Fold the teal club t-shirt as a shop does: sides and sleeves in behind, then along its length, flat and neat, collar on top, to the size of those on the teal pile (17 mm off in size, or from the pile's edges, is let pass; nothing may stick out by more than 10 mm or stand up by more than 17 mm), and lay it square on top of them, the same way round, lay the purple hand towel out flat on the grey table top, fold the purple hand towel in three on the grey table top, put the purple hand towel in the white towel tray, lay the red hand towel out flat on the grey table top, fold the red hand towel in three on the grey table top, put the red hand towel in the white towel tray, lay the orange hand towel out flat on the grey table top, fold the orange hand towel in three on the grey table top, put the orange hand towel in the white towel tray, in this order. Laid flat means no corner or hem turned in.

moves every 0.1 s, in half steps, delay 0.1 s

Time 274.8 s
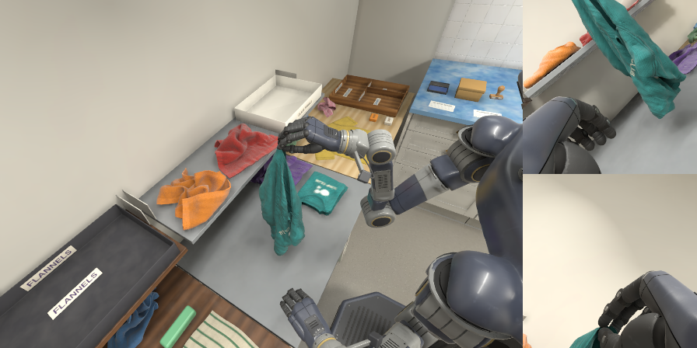C544 R506601384414546520453412501000t515544622i521557625m504557625r487553622l473555609e582675380 L511688314477587545539550423049t515485624i521421625m504421625r487420621l473418609e588691302

R500498498486508502500
hold
hold
hold
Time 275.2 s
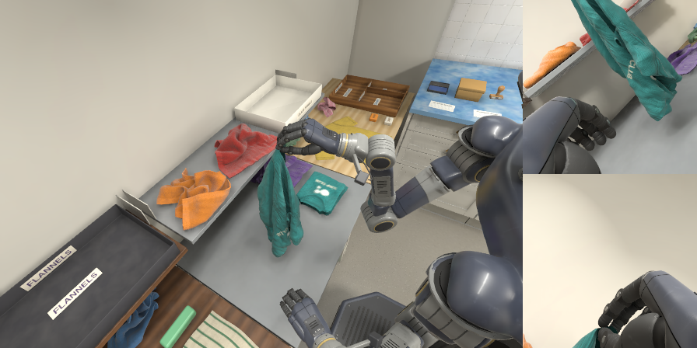C544 R505601383414547521454412511000t515544622i521557625m504557625r487553622l473555609e582674378 L511688314477587545539550423049t515485624i521421625m504421625r487420621l473418609e588691302

hold
hold
R504498500
hold
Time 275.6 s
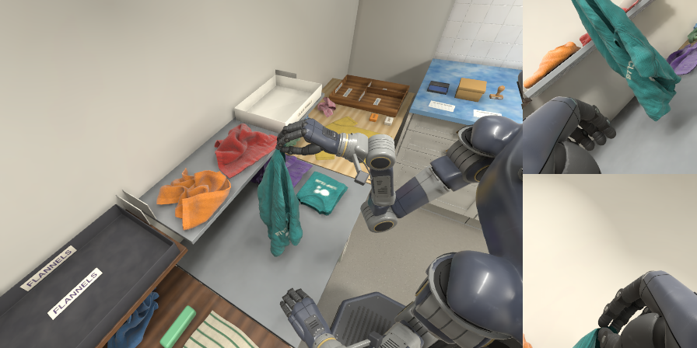C544 R505601383414547521454412511000t515544622i521557625m504557625r487553622l473555609e582674378 L511688314477587545539550423049t515485624i521421625m504421625r487420621l473418609e588691302

hold
hold
R504498500
hold
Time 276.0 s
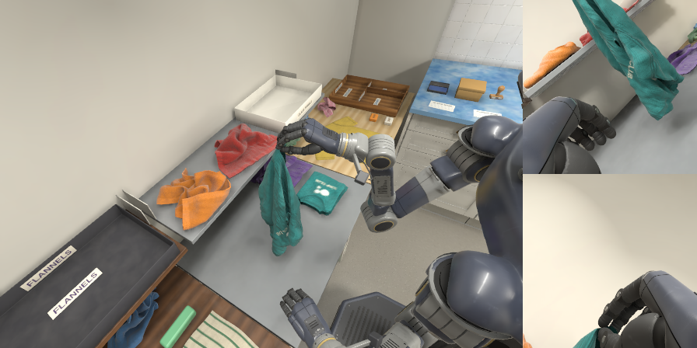C544 R505601383414547521454412511000t515544622i521557625m504557625r487553622l473555609e582674378 L511688314477587545539550423049t515485624i521421625m504421625r487420621l473418609e588691302

hold
hold
hold
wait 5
R512496510500514500500 L508496508504500502500
